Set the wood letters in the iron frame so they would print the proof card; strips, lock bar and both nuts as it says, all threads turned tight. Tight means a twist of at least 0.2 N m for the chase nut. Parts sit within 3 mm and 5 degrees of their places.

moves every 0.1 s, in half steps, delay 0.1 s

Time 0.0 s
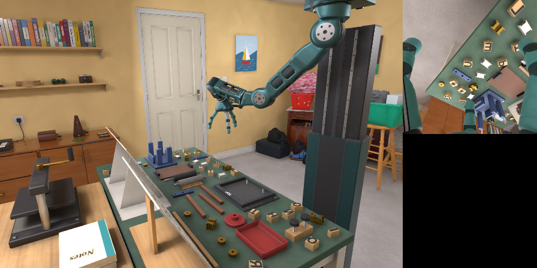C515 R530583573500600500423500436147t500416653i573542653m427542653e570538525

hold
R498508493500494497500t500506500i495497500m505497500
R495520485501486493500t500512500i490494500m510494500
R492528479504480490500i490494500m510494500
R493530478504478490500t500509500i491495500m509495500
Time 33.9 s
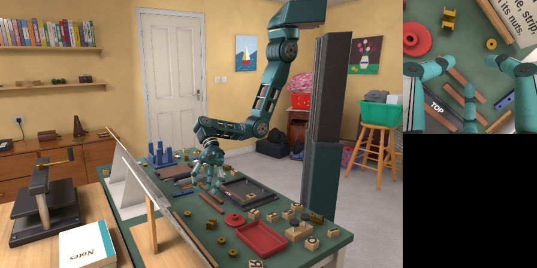C515 R504612451481592467421506561051t500466653i529517652m470517652e558569511

B520502572
B522502580
B523502586
R500500497 B524503590
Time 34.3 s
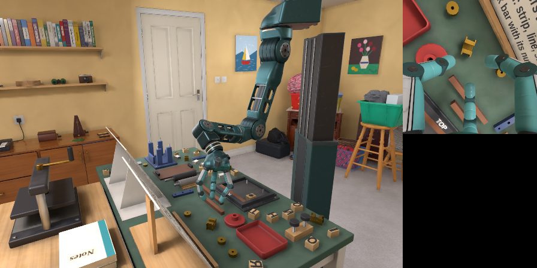C515 R511612434488592464411506546051t500466653i529517652m470517652e553569502

B525503592
B525503590
R500500500 B524503586
B523503581
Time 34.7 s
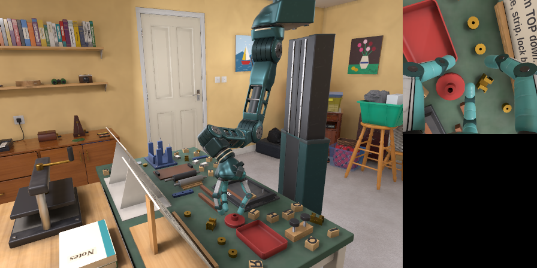C515 R525612415497592462403506523051t500466653i529517652m470517652e549569491

B521503572
B518502563
R499500501 B515502551
B512502540
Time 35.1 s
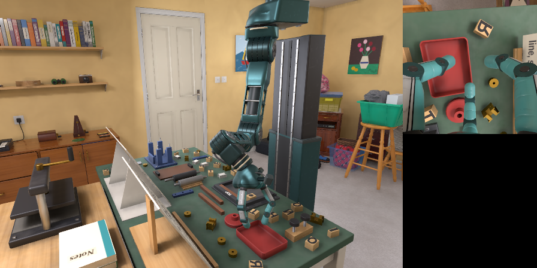C515 R538612403504592462400506506051t500466653i529517652m470517652e548569484

B508502527
B504502513
R499498501
hold
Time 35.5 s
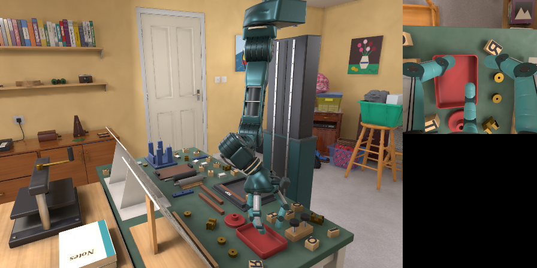C515 R545612398507593463400506497051t500466653i529517652m470517652e548569480

hold
hold
hold
hold
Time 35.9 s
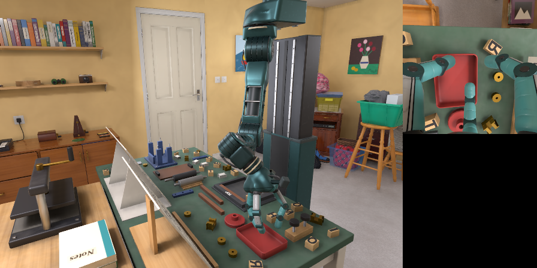C515 R544612398507592462400506497051t500466653i529517652m470517652e548569480

hold
R499500499499498501500 B500500500
R491504484498490509500
R479510463495478517500
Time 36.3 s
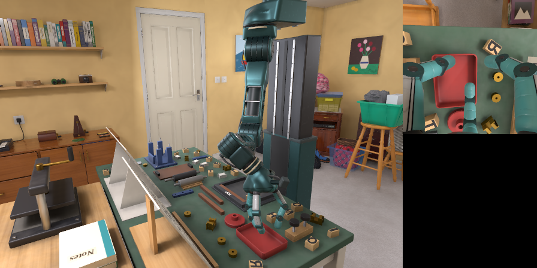C515 R544612398506592462400505496051t500466653i529517652m470517652e548568478

R468516442493464526500
R461520433492458530500
R467520441493464529500
R476520460494474522500
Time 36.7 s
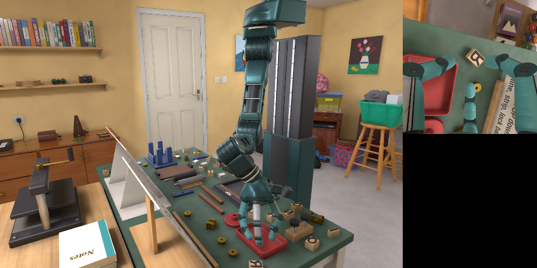C515 R537615387500591459404488474051t500466653i529517652m470517652e544563468

R488512481497486513500
R497504495499494504500
R500500500
hold
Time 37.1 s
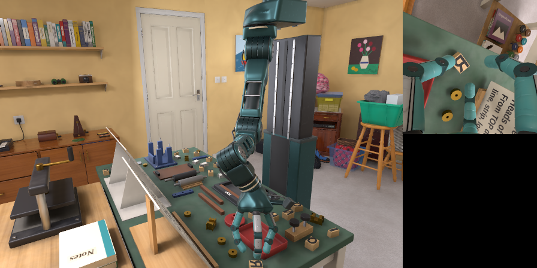C515 R534618382496590456410478463051t500466653i529517652m470517652e543559462

R500504500
R504516496500498500500
R507530493500496500500
R504534490500496500500
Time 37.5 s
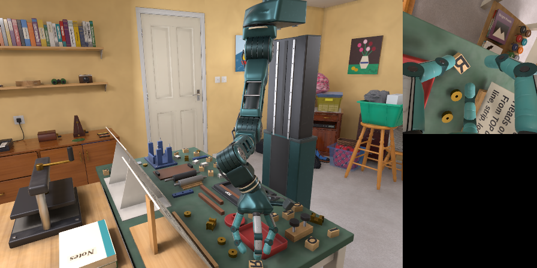C515 R534620381497590456410478462051t500466653i529517652m470517652e543559462

R501532490
R499526492
R500518494
R500508497
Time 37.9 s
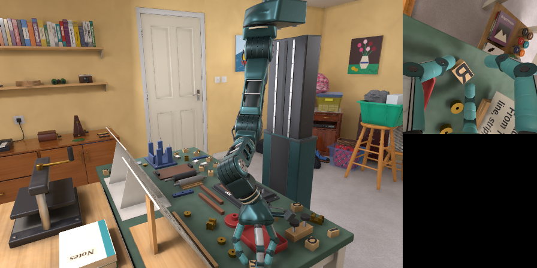C515 R535626379497590456411478460051t500466653i529517652m470517652e542556458

hold
hold
Rt500503500i498499500m502499500
Rt500506500i496498500m504498500
hold
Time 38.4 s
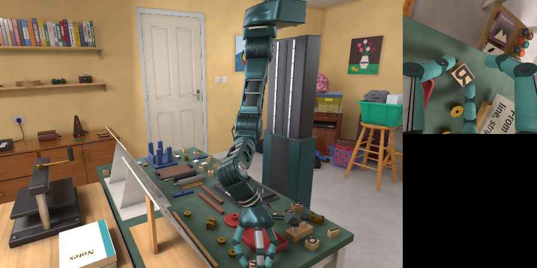C515 R535627379497590456411478460049t500467653i529517652m471517652e542556458

Rt500505500i496498500m504498500
Rt500503500i496498500m504498500
Rt500503499i497499499m502499499
Rt500507497i492495497m508495497
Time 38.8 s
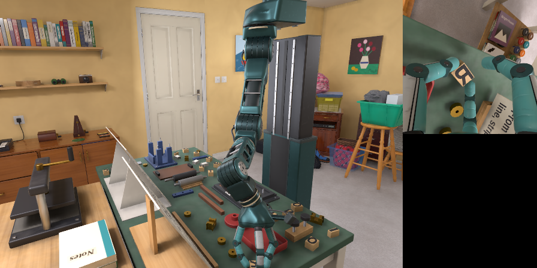C515 R535627379497590456411478460040t500473653i525514652m475515652e542556458

Rt500512495i487492494m514492494
Rt500512495i487492494m515491493
Rt500512496i490494496m516491494
Ri496498498m514492494
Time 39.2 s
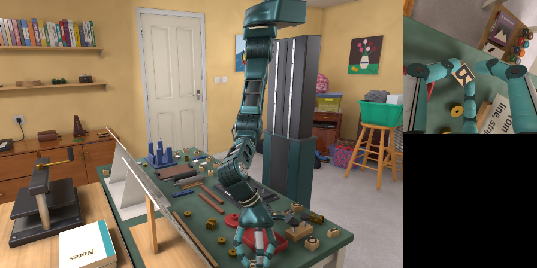C515 R535627379497590456411478460027t500475652i512507647m476514651e542556458

Rt500510497i501500501m512493495
Rt500508498i505503503m510494497
R500496500t500504499i508505504m506497498
R500474500t500503499i508505504m504498499
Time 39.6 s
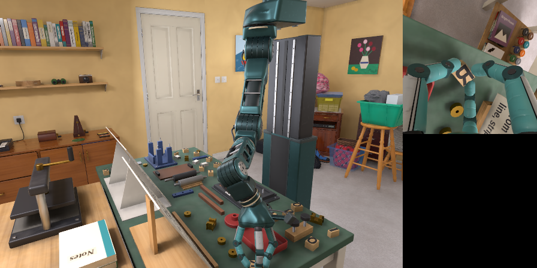C515 R535627379497590456411478460027t500475652i512507648m476514652e542556458

R499454501499498501500t500502499i507504503m503498499
R499460507495488506500i505503502m503499499
R502474515491474510500t500502499i504502501m502499499
R503480527485458516500
